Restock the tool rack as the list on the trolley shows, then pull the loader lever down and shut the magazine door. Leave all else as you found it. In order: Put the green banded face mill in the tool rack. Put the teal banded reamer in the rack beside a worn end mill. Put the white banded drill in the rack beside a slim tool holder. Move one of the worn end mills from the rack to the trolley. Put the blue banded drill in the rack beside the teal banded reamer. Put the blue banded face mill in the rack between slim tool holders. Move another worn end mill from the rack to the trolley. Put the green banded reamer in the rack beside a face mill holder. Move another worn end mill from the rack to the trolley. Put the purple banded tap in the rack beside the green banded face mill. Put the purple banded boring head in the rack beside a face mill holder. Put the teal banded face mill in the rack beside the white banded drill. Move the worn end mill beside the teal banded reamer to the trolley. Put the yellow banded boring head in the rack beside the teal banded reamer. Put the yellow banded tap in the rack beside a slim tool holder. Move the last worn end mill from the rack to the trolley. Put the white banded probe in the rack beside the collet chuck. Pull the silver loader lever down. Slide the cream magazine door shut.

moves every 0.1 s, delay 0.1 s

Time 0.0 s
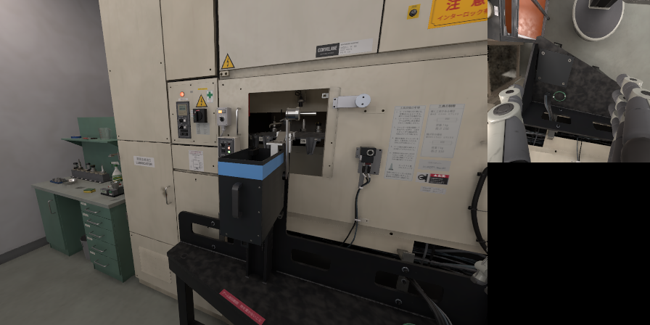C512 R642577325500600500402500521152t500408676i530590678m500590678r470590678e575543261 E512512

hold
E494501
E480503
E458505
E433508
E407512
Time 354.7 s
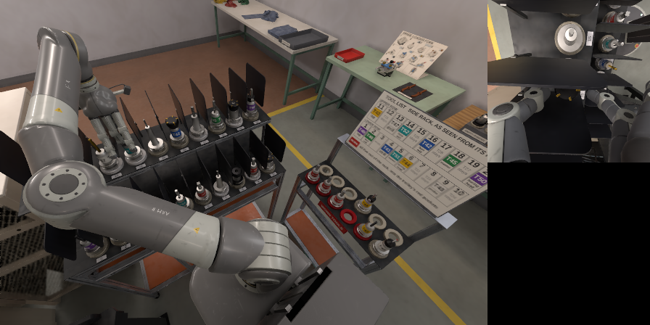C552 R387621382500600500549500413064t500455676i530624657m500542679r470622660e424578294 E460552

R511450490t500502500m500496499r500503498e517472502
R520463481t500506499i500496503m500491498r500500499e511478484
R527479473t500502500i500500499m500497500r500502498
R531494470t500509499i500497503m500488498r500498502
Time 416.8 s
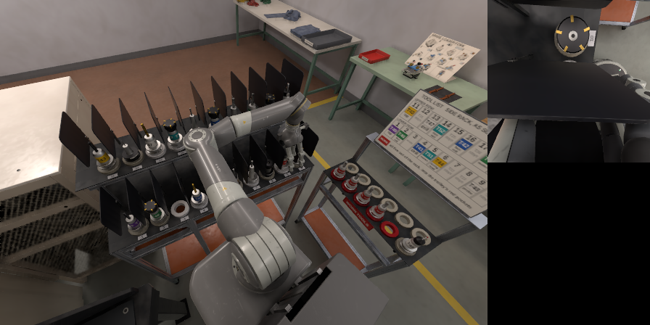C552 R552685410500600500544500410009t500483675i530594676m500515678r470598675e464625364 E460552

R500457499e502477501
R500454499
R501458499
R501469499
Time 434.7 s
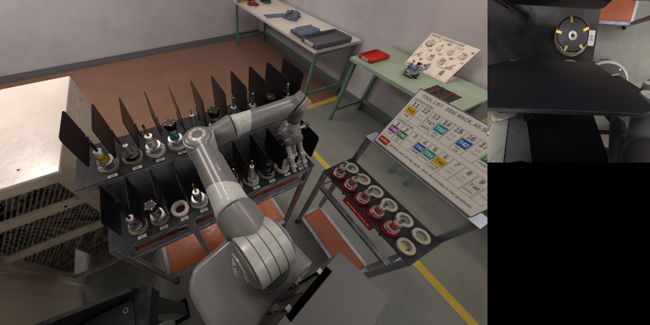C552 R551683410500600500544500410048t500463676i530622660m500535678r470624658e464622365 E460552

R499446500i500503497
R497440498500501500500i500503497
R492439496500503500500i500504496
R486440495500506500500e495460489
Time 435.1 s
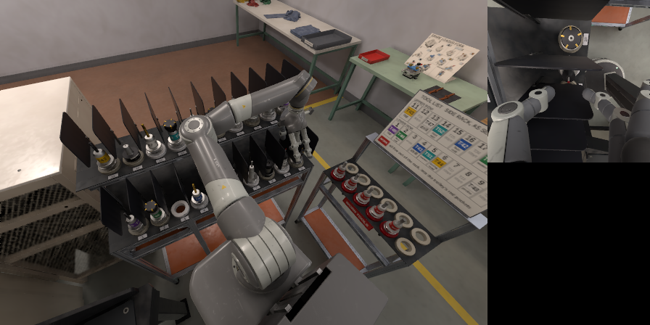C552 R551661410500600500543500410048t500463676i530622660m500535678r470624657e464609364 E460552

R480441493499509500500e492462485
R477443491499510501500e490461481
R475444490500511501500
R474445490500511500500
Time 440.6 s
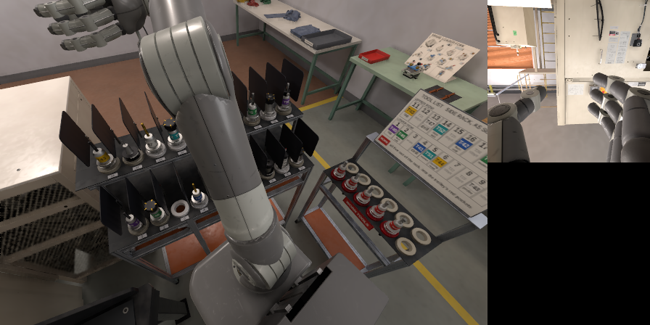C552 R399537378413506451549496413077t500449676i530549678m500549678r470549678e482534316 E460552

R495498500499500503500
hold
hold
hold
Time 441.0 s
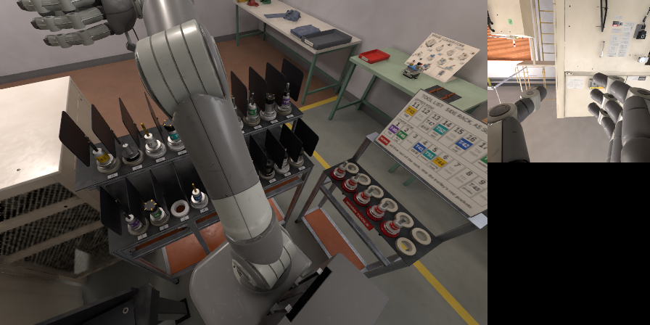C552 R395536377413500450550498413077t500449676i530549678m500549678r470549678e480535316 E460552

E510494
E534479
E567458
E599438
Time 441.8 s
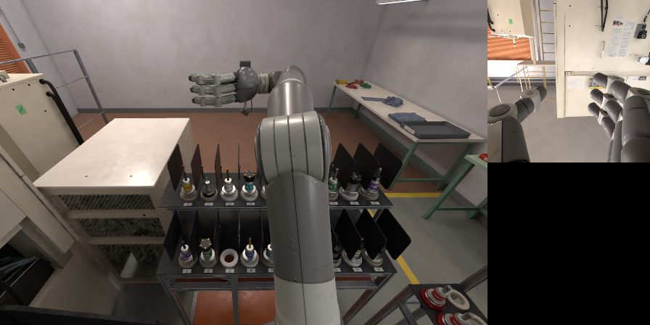C534 R480542407400500499501498400077t500449676i530549678m500549678r470549678e524542312 E489534

E556465
hold
hold
hold
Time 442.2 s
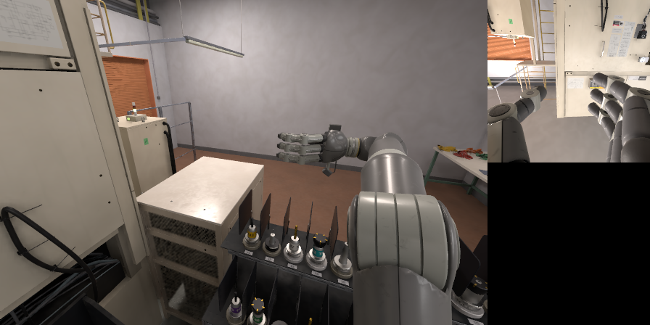C522 R536546404405500530470498405077t500449676i530549678m500549678r470549678e549546299 E507522

hold
hold
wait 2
B498500505
B495500514
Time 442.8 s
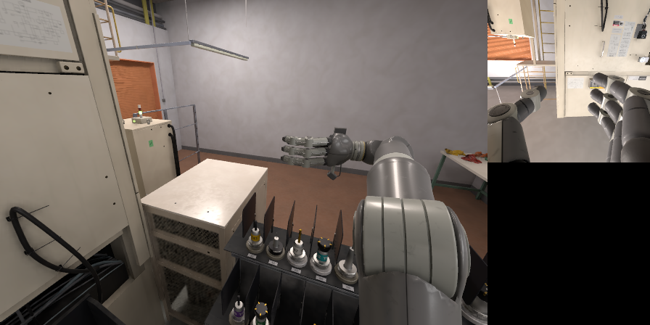C522 R538547403405500531469498405077t500449676i530549678m500549678r470549678e550546299 E508522

B491500523
B488500532
R498499499 B485500539
B482499547
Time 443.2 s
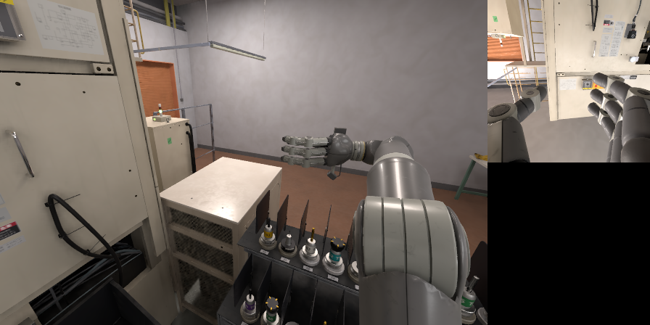C522 R538547403405500531469498405077t500449676i530549678m500549678r470549678e551546300 E508522

B479499555
B476499561
R499499498 B475499566
B474499570
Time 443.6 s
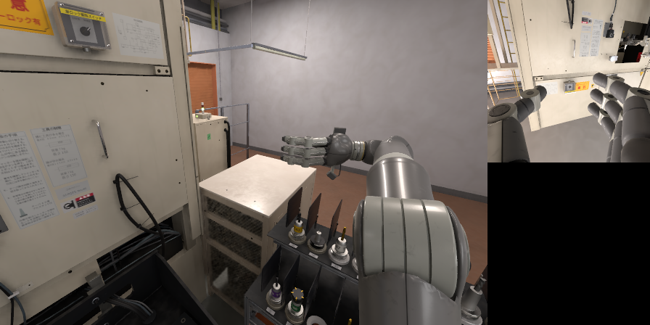C522 R538547403405500531469498405077t500449676i530549678m500549678r470549678e552546300 E508522

R500500500 B473498573
B472498576
B472498576
B472498574
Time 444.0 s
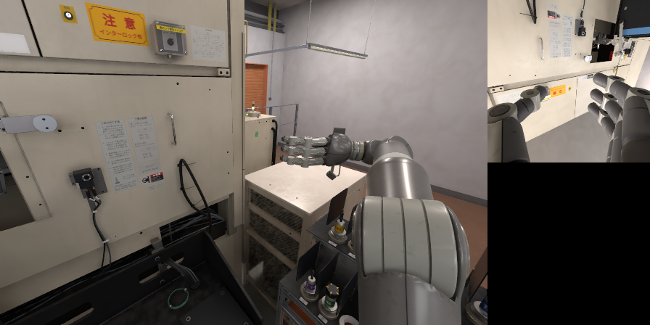C522 R538547403405500531469498405077t500449676i530549678m500549678r470549678e552546300 E508522

B473498572
B475499569
B477499565
B479499561
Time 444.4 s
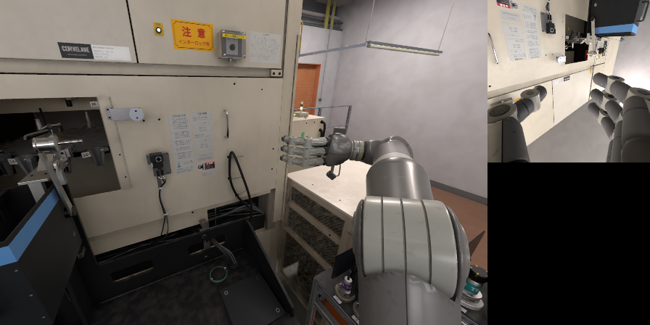C522 R538546403405500531469498405077t500449676i530549678m500549678r470549678e552546300 E508522

B481499554
R501500500 B484499546
B487499538
B490500529
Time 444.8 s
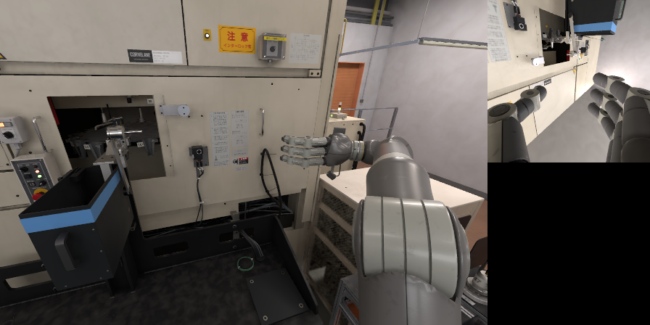C522 R538546403405500531469498405077t500449676i530549678m500549678r470549678e551546300 E508522

R502501501 B494500519
B498500510
R503500501 B503500508
R502500501e498501502 B512500513
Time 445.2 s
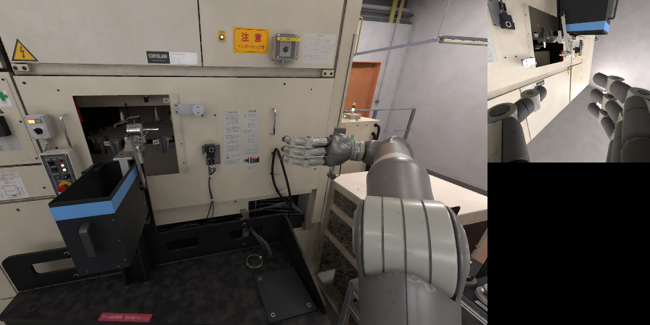C522 R538547403405500531469498405077t500449676i530549678m500549678r470549678e550546299 E508522

B523500522
R498501503 B532501531
R498502504 B540502540
R498500501 B549502544
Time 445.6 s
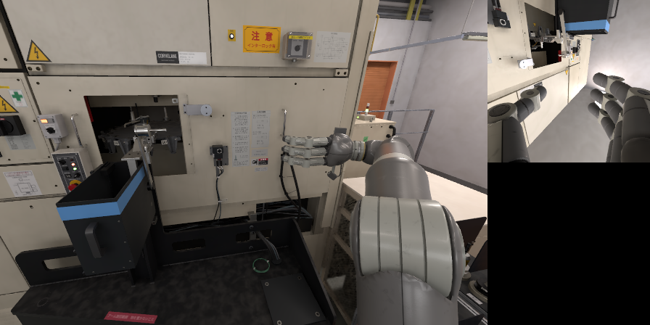C522 R538547403405500531469498405077t500449676i530549678m500549678r470549678e550546297 E508522

B556503548
B561503553
B564504555
R498500501 B567504557
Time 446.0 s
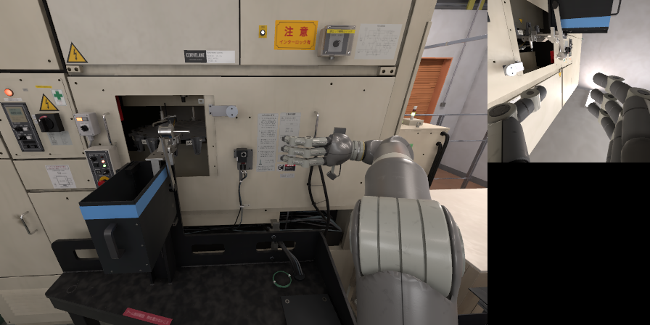C522 R538547403405500531469498405077t500449676i530549678m500549678r470549678e549546296 E508522

B568504556
B567504555
B565504554
B562504549
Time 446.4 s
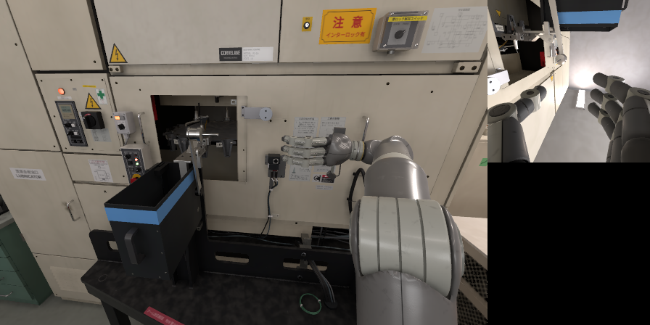C522 R538547403405500531469498405077t500449676i530549678m500549678r470549678e550546295 E508522

B556503544
B549503538
R501499497 B541502532
B533502525
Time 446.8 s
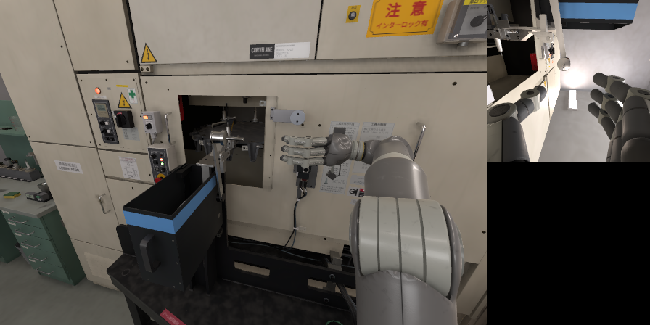C522 R538547403405500531469498405077t500449676i530549678m500549678r470549678e549546297 E508522

B524501518
R501499498 B514501509
hold
hold
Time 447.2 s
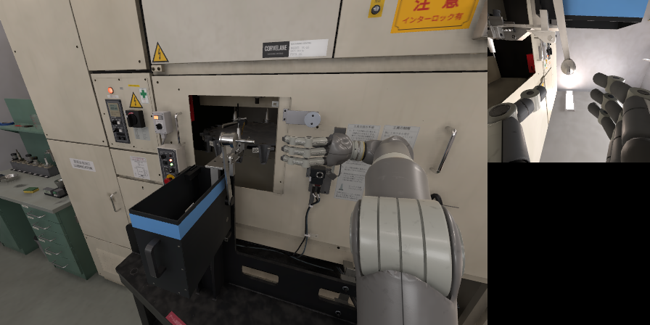C522 R538547403405500531469497405077t500449676i530549678m500549678r470549678e549546298 E508522

R500499497
hold
hold
hold
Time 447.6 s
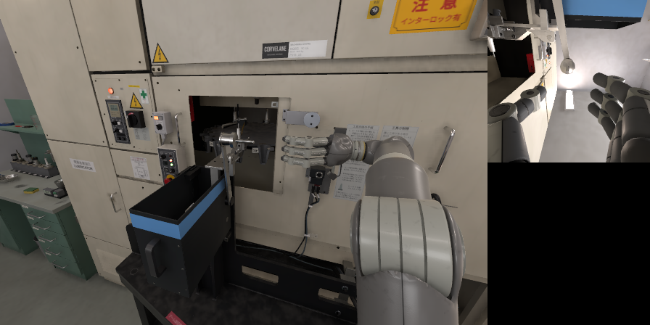C522 R538547403405500531469498405077t500449676i530549678m500549678r470549678e549546299 E508522

hold
R492500502502500499500 B500500500
R481501507503500499500
R465501513506500498500
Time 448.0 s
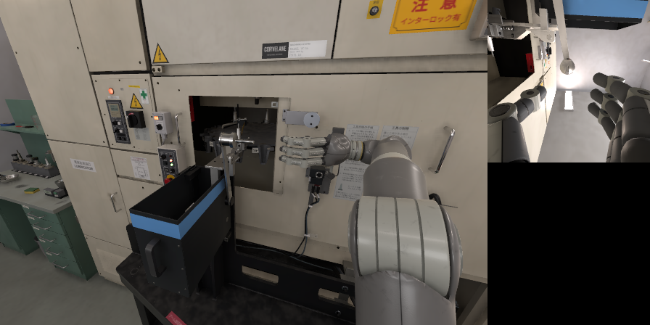C522 R536547404405500531469500405077t500449676i530549678m500549678r470549678e548546300 E508522

R453500516509500497500
R444500519510501497500
R441501521511501497500e469504505
R446501519510501496500e471506506
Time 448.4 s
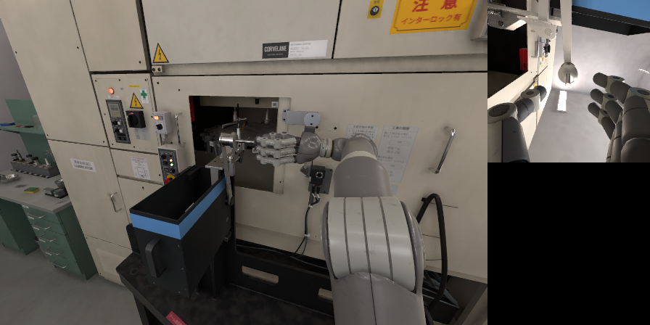C522 R515547411405500531469513406077t500449676i530549678m500549678r470549678e540547301 E508522

R454501517508501497500t500504500i500496500m500496500r500496500e476506505
R465499512t500512500i500488500m500488500r500488500
R473499509t500512500i500488500m500488500r500488500
R478499507t500512500i500488500m500488500r500488500
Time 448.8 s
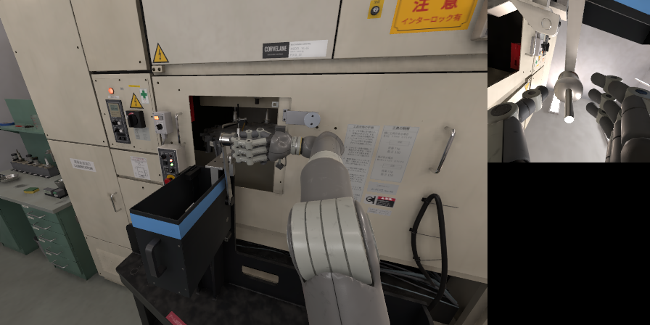C522 R496547418405500531470523408065t500454676i530543678m500543678r470543678e530550303 E508522

R482500506t500503500i500499500m500499500r500499500
R489501503501500500500t500507498i500496499m500496499r500496499
R497500501t500516496i500492498m500492498r500493498
Rt500525492i500486497m500486497r500487497
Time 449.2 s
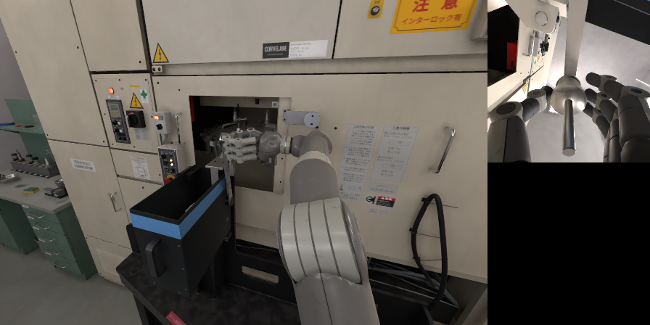C522 R490547420405500531470524408052t500462675i530536678m500537678r470536678e527551304 E508522

Rt500525492m500486497r500488498
Rt500526492i500490498m500482496r500490498
Rm500480496r500493499
Rt500523493r500496500
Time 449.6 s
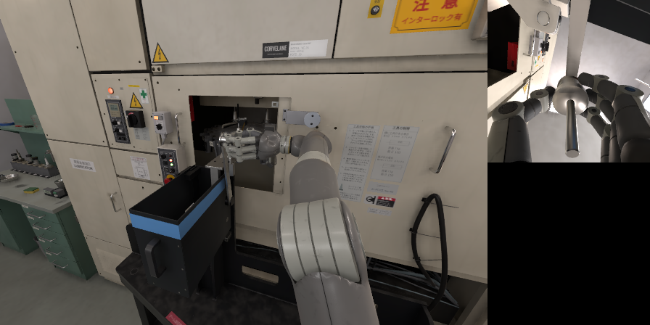C522 R490547420405500531470524408048t500466675i530523675m500537678r470523675e526551304 E508522

Rt500521494i500498500m500480496r500499500
R501500495t500518495i500500501m500482497r500501501
R498502488502500499500t500517496i500501501m500483497r500502501
R495505479505500498500t500516496i500502501m500485497r500503501
R489511463510500496500t500516496m500489498
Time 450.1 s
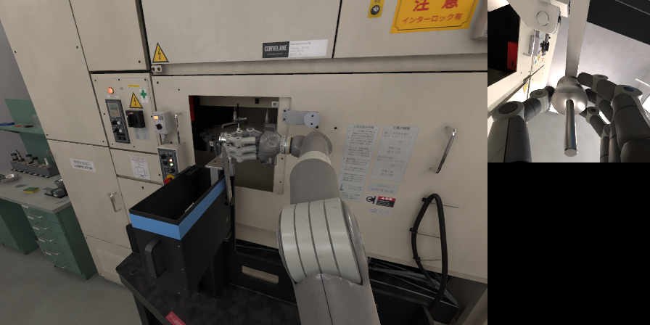C522 R490547419405500531469525408048t500464676i530523676m500535678r470523676e526550302 E508522

R484516451513500495500i500502500m500492498e490480456
R482523445514499494500t500523494i500501500m500493498
R482528446515499493500t500527493i500498499m500491498r500498499
R484532451515499494500r500497499
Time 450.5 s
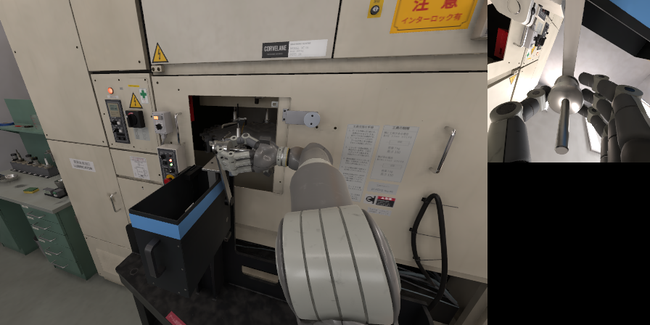C522 R485553404405499533470543415049t500459677i530525676m500531678r470525676e523542287 E508522

R485537453515498494500m500489497
R486542455515498493500t500523493m500488497r500499500
R486546458514499493500t500520494i500501500r500501500e519492474
R488549463514499494500t500517496i500502501m500488498r500502501
